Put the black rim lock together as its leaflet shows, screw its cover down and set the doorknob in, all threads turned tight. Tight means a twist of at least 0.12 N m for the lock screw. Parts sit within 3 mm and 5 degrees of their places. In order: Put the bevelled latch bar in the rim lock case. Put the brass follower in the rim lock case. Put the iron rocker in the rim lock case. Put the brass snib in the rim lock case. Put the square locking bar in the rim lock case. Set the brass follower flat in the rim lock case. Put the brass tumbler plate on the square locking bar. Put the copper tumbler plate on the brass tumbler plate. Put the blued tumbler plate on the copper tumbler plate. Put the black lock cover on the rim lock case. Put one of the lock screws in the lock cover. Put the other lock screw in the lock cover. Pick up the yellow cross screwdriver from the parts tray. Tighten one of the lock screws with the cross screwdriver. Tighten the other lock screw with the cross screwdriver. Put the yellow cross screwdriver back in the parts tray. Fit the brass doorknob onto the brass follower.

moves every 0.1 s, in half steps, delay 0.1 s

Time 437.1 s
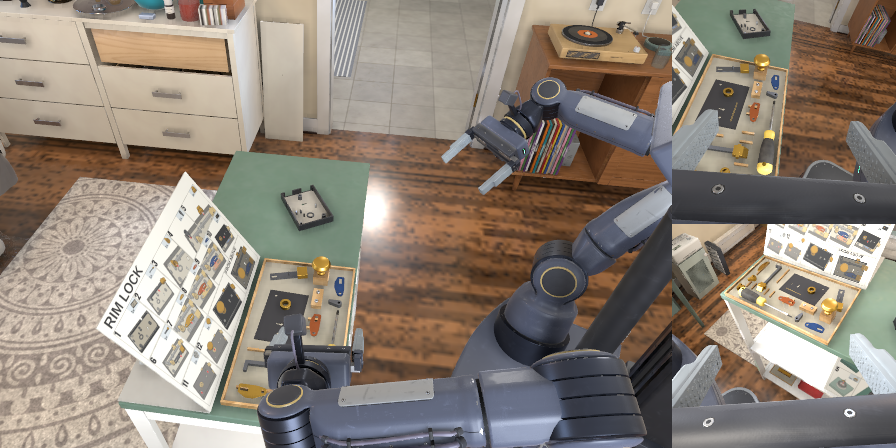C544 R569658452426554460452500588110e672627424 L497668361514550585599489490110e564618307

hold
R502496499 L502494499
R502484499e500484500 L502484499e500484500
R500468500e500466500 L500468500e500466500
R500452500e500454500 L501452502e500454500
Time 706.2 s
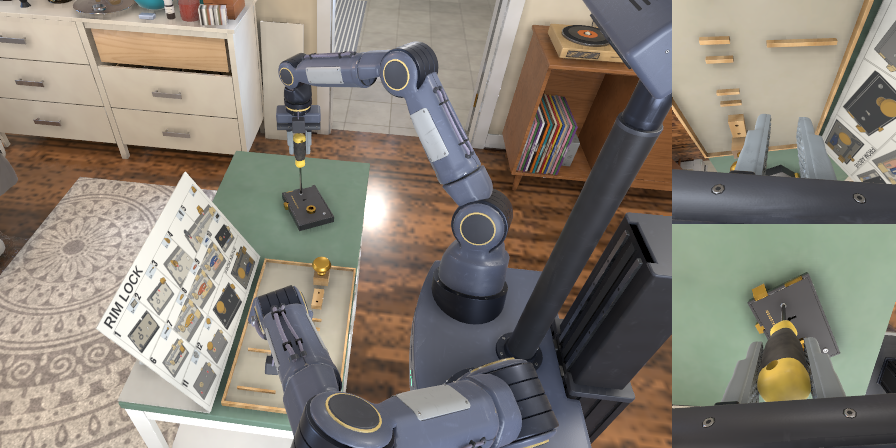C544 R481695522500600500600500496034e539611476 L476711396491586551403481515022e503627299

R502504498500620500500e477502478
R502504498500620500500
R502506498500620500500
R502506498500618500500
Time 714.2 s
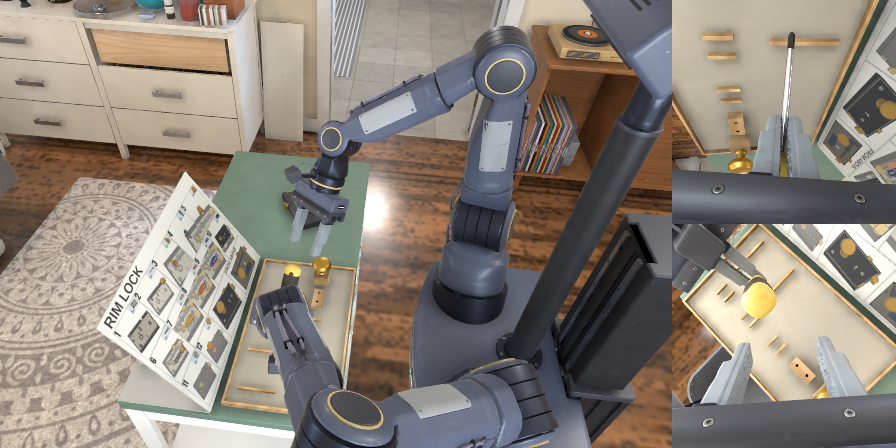C544 R488685425469588465439510579059e569587434 L476710396491586551402484509005e503626300

R527590579515586492500 L525490503503440459500
R522602574514580498500 L531494507504422449500
R519604564512570503500 L533498508504412443500
R517592546508550503500 L535502508502410445500
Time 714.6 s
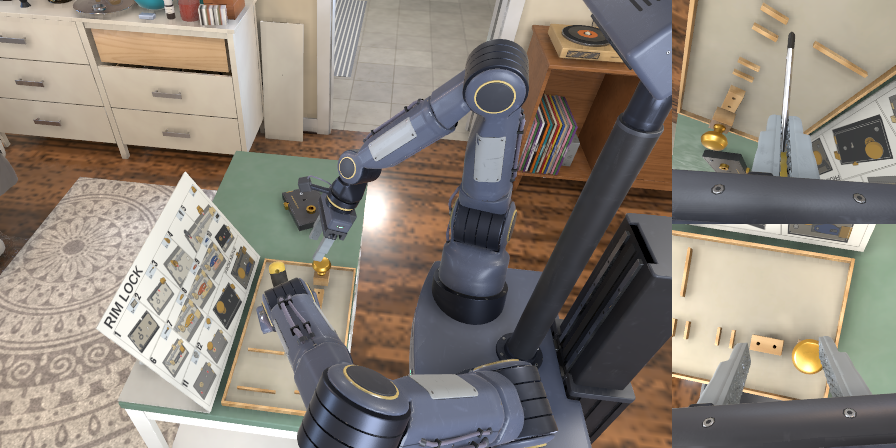C544 R493704440461592494493503600059e564588423 L481709397494587549408515464005e506620303

R513570527504530502500 L533504506500416450500
R510550513502516502500 L535506508500412448500e514472535
R507532505 L535508506502408443500
R502514502 L535512506500406444500
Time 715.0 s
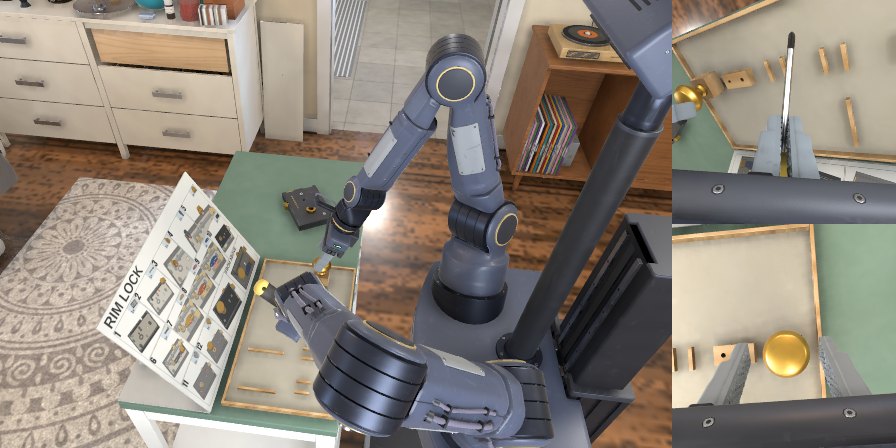C544 R495717445460591505513500599059e551592436 L488710399497588547457541420005e510612311

R502504500500500500500 L535514506498404444500
L535516506496404446500
L535518506496404446500
L537524506496404448500
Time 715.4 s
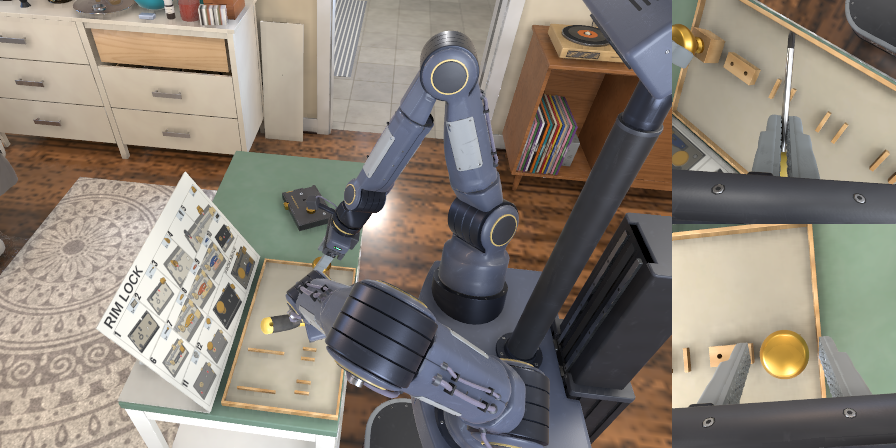C544 R495718445460591505513500599059e549593442 L495714400501589545535542416005e513607320

L535530506494402448500
L535542506492404449500
L535554506492406449500
L529564505494426460500
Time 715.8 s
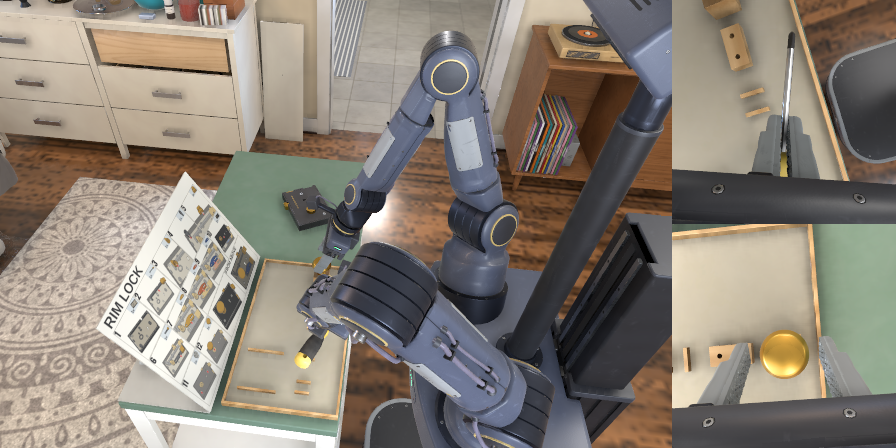C544 R495718445460591505513500599059e549593442 L502721402505590543591514460005e514604331

L516562502496458480500
L506546499499484494500
L504530498500496498500
L502516498
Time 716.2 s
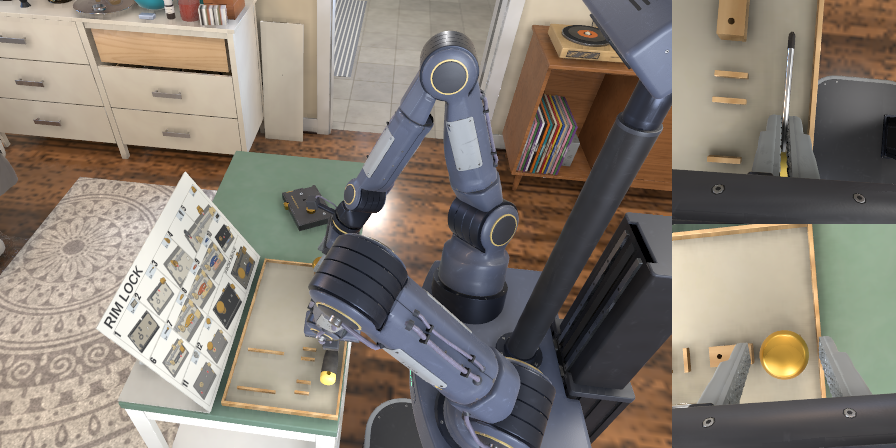C544 R495718445460591505513500599059e549593442 L504733402506591542599500487005e508610340

L502508500
L500504500
hold
hold
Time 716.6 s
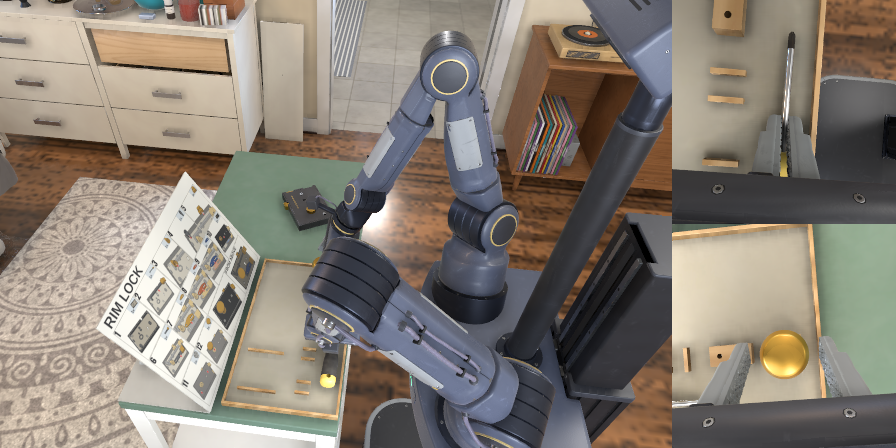C544 R495718445460591505513500599059e550593442 L504735402506591542599500487005e506612341

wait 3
L502498498
hold
L502498498
hold
hold
R504512500e488510536 L502498498500500500512
R504522498e481520561
R502524500e478522559
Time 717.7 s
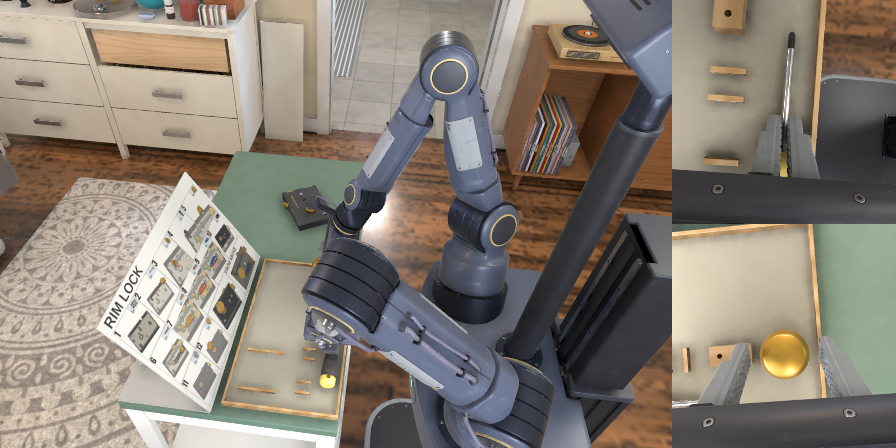C544 R495719445460591505513500599059e549593444 L504735402506591542599500487005e506612341

R500520498e480520538
R502514498e483514524 L502500500
R502510498500500500460 L502498500
R502504500500500500460 L502482500
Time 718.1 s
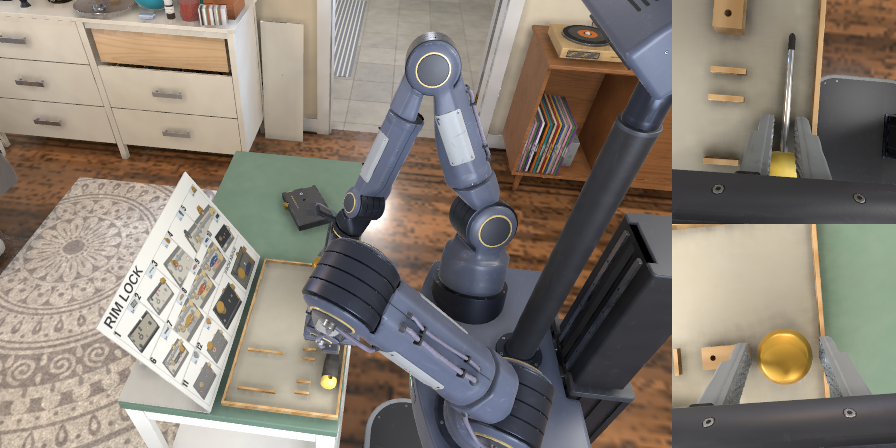C544 R495724445460591505513500599059e545597453 L504735402506591542599499487017e506612340

R502500498500500500460 L502462496
L500436486
R502498498500500500460 L499420470e556450443
R502498500500500502490 L493420436
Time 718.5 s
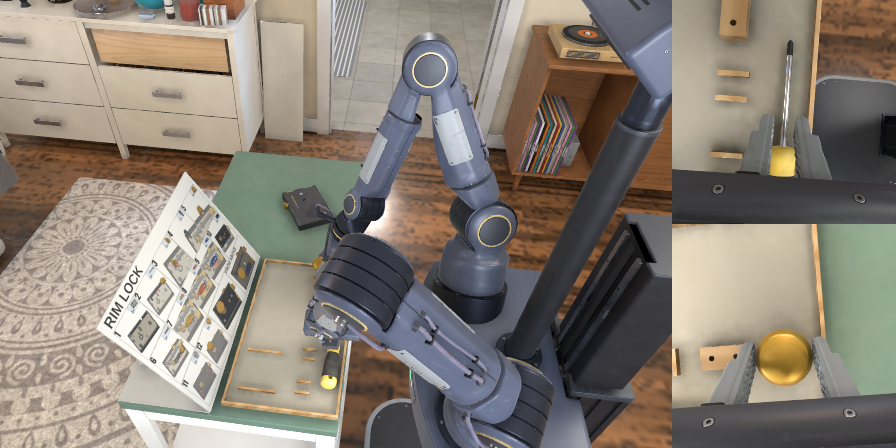C544 R495724445460591505513500599047e544598454 L504728401506591542599500487017e511607338

R502498500500500502490 L487434405
R502498500500500500490 L487454403
L491472419
L496486446
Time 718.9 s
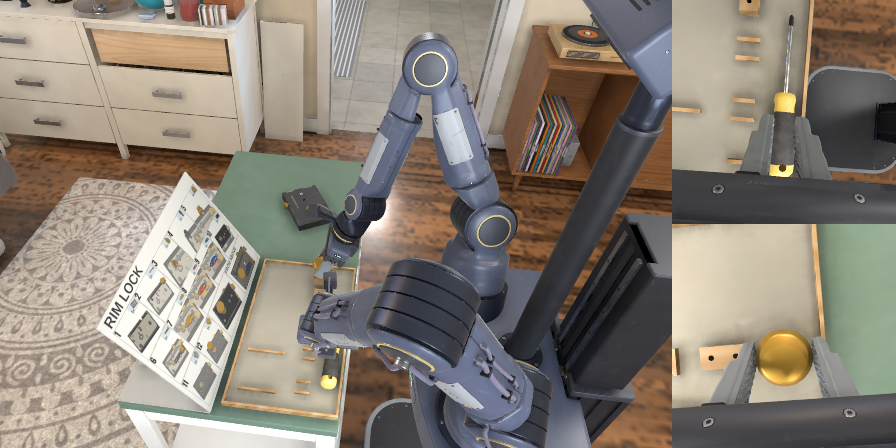C544 R495724445460591505513500599047e544598455 L502714385506591542599500487017e524599319

R502500500 L498494468
L500498484
hold
hold
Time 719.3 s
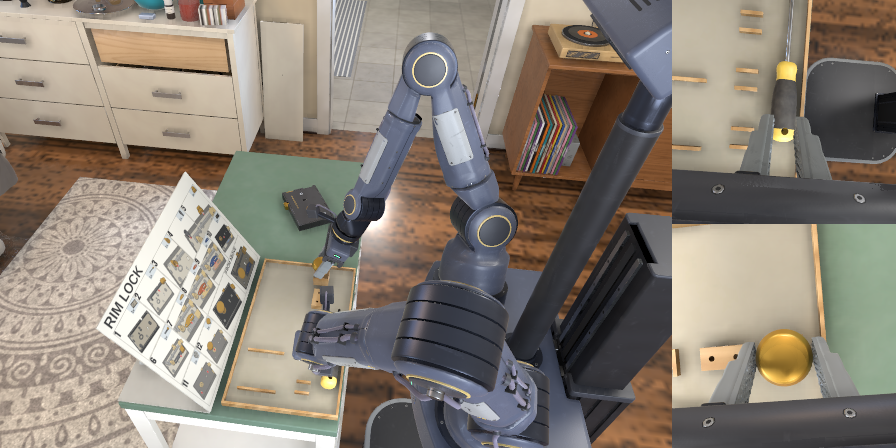C544 R495724445460591505513500599047e544598454 L501712377506591542599500487017e528598314

hold
R502488500
R502478500
R502470500
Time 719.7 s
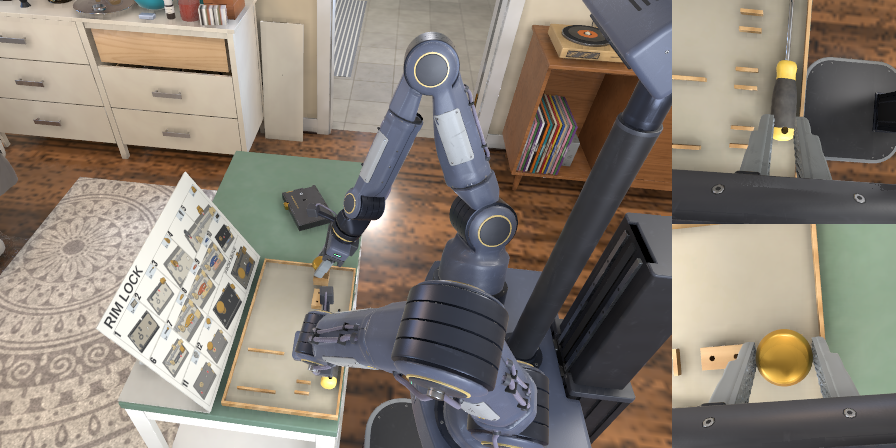C544 R495723445460591505513500599047e546596452 L501712377506591542599499487017e528598314

R504468502e531476450
R498464502e535480470
R497464506500498502500e544490529
R497466527500492500500e551502577
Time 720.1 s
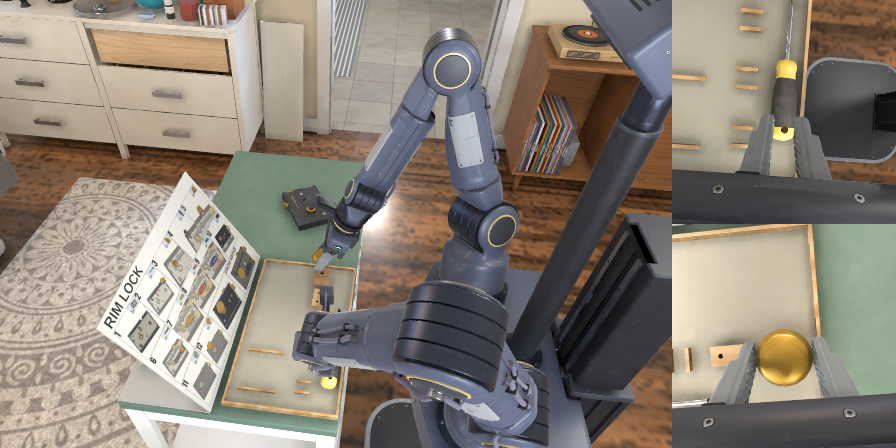C544 R495717445459591505513500599047e551593446 L501712377506591542599499487017e528598314

R498468551500488498500e556508586
R497474559500484498500e548510569
R493478563500482498500e542512556
R492482573500480500500e534514551
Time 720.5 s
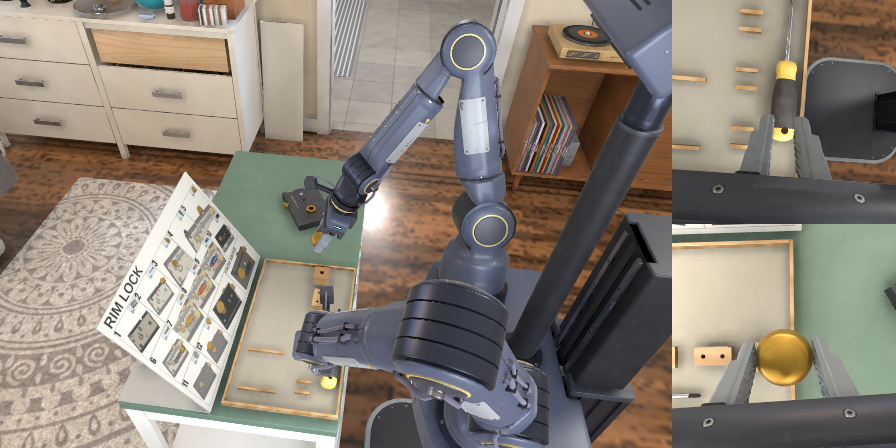C544 R494711455460592501505500600047e562594461 L501712377506591542599499487017e528598314

R491488580500480500500e525518547
R490492592502478500500
R488496604502474500500
R487500614500470500500
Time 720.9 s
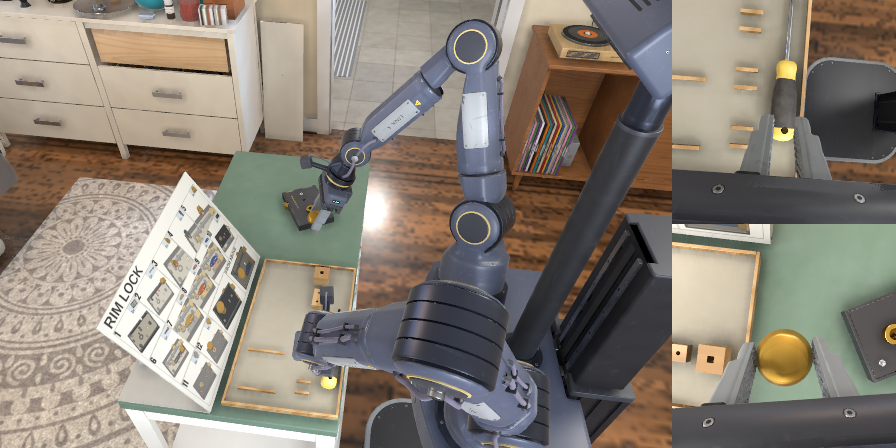C544 R491709472461592496490500599047e567597471 L501712377506591542599499487017e528598314

R487506618500468502500
R488514610500472502500e518566591
R491520598500476502500e520574588
R492526573500482502500e514568571
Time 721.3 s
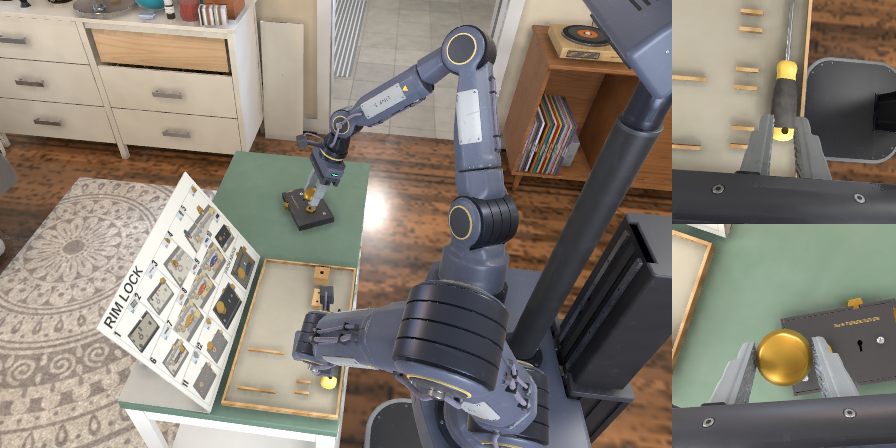C544 R488711496462592487470501595047e570607486 L501712377506591542599500487017e528598314

R497528543502488502500e508554549
R498526518e506538534
R501518506e504526522
R502510500
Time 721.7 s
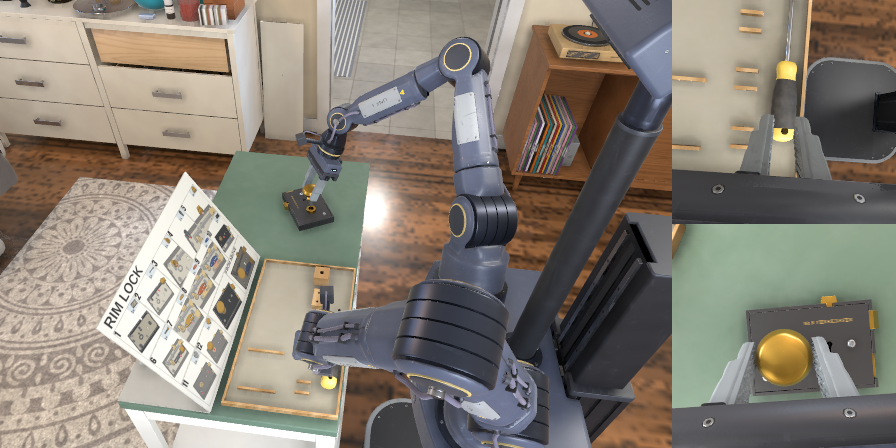C544 R487717504463591485463500593047e573619498 L501712377506591542599500487017e528598314

R502504498
hold
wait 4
R502496496
hold
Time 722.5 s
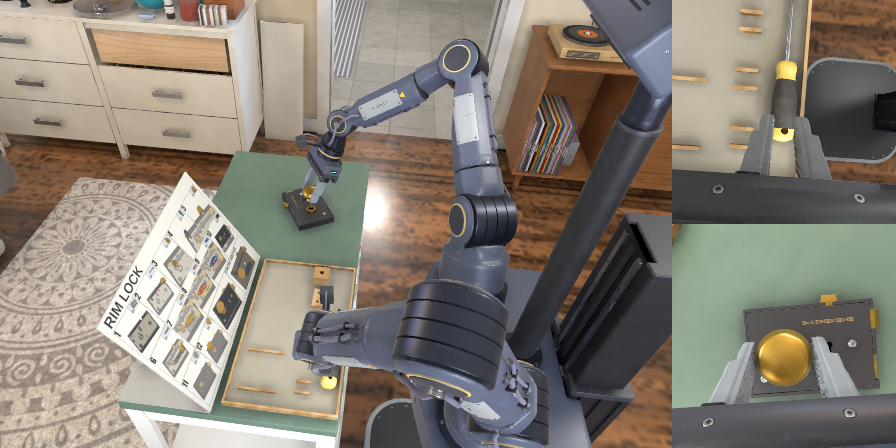C544 R487718504462591485463500593047e573620499 L501712377506591542599499487017e528598314

R502496496
hold
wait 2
R504500498
R504502498
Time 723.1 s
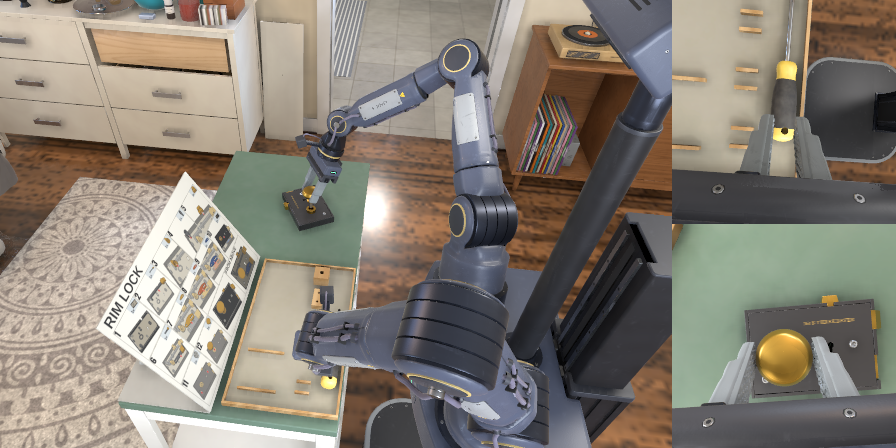C544 R487718504462591485463500593047e573620499 L501712377506591542599499487017e528598314

R504504498e507514511
hold
R502504500
R502506498e503514510
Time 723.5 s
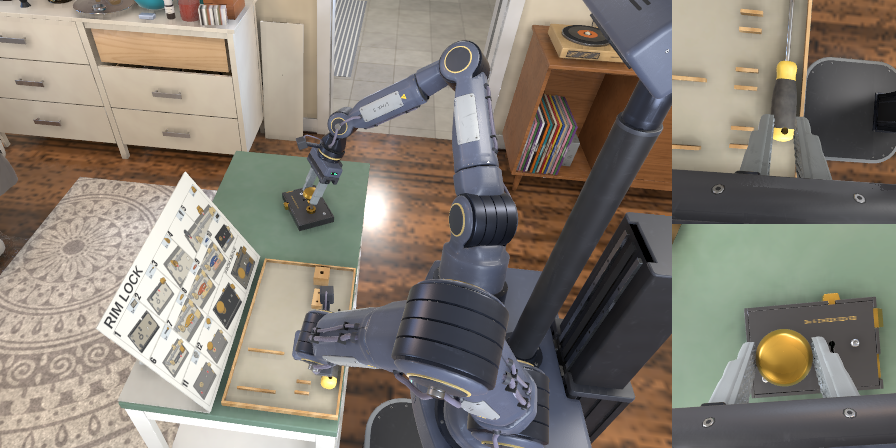C544 R487719504463592485463500593047e574622501 L501712377506591542599500487017e528598314

R502508498e506520513
R502508498
R502508498
R500508498
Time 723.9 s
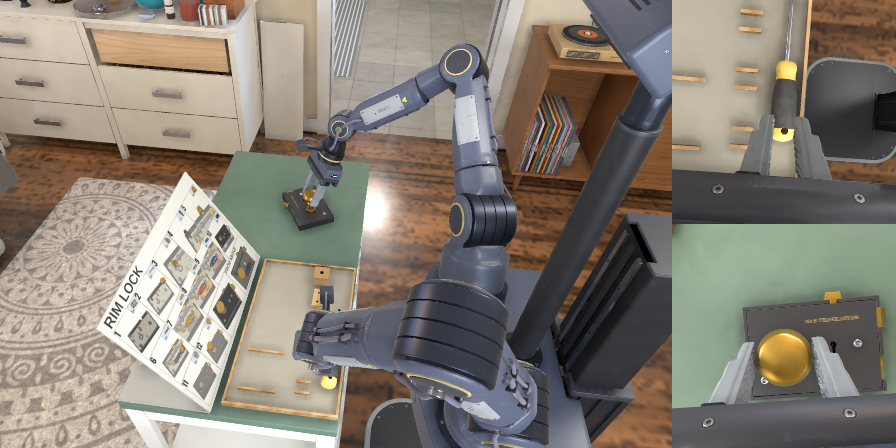C544 R487721504462591485463500593047e575625503 L501712377506591542599499487017e528598314

R502508498
R502508500
R502510498
R502510498
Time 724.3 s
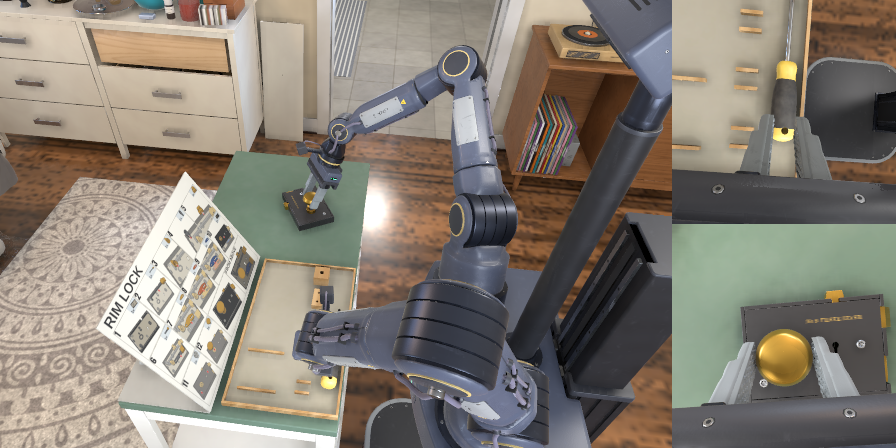C544 R487723504462591485463500593047e574626503 L501712377506591542599500487017e528598314

R502506498
R502504500
hold
R502498498
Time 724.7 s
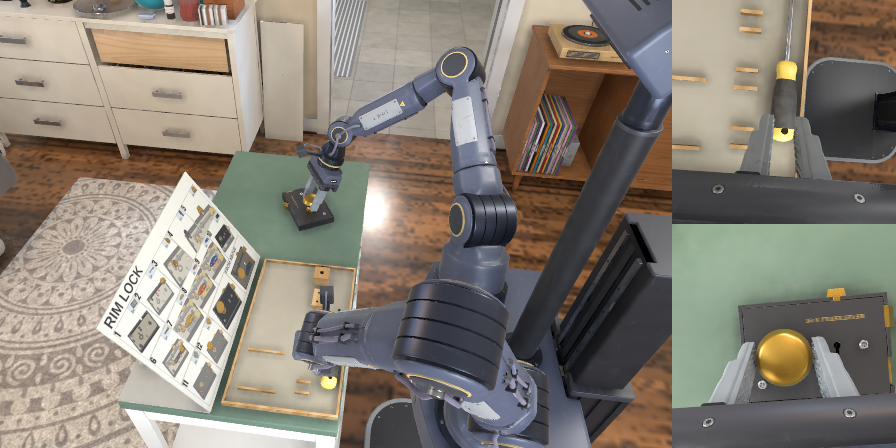C544 R487725504462591485463500593047e574627504 L501712377506591542599499487017e528598314

hold
hold
R502498498500500500510
R502498498500500500506
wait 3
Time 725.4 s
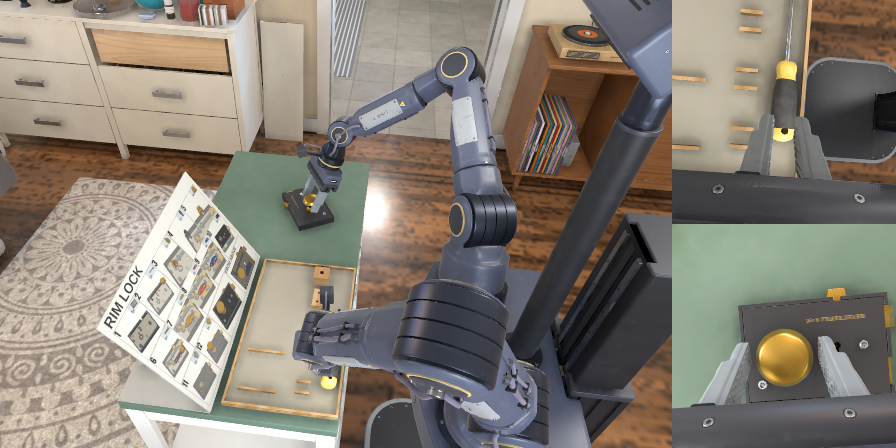C544 R487725504463591485463500593053e574627504 L501712377506591542599499487017e528598314

hold
R502492498
R502478498
R502458498
R502434498
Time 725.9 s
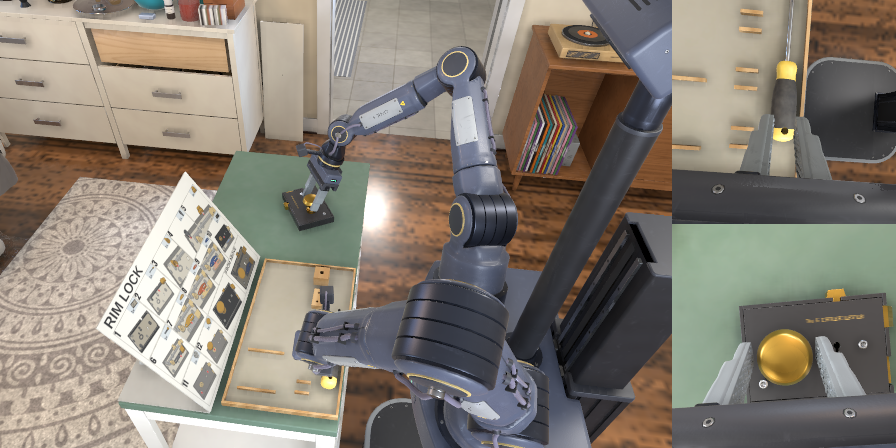C544 R487723504462591485463500593053e574626503 L501712377506591542599499487017e528598314

R513420490e536468480
R541424469e559462473
R563446453500500500518e569460468
R565476448e559472473
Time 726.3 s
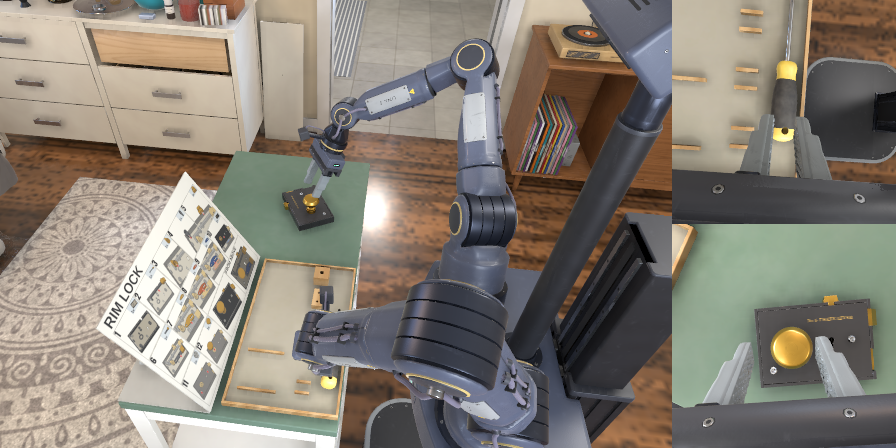C544 R490709501462591485463500593053e581619499 L501712377506591542599499487017e528598314

R552500460e545492487
R531514474e524504497
R515514486e508504501
R505506493e500502502
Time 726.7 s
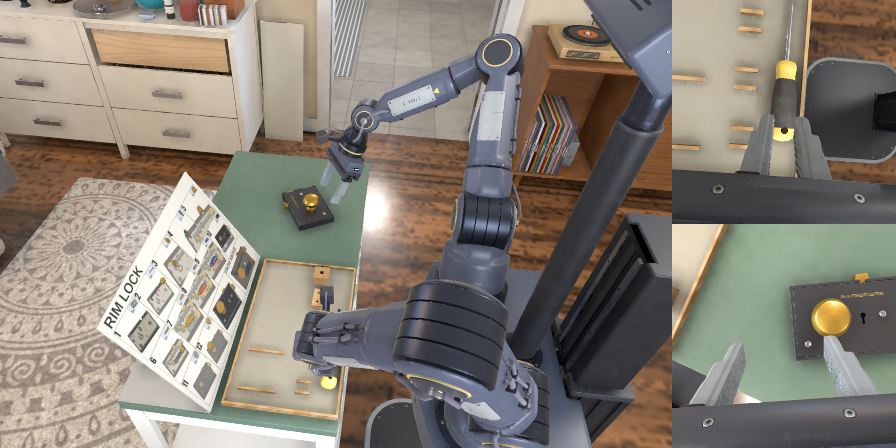C544 R501708493462591485463500593071e591616495 L501712377506591542599499487017e528598314

R504500498e500500502
Re500500502
hold
hold
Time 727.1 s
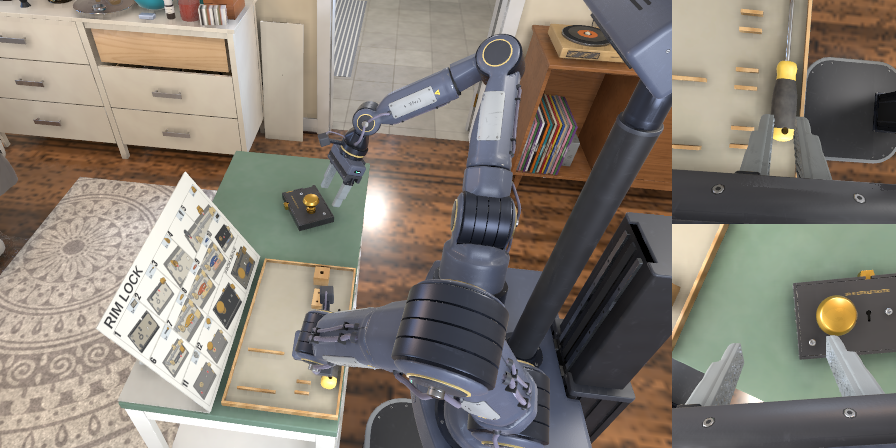C544 R501709493462591485463500593071e591616495 L501712377506591542599500487017e528598314

hold
R502498498
hold
hold
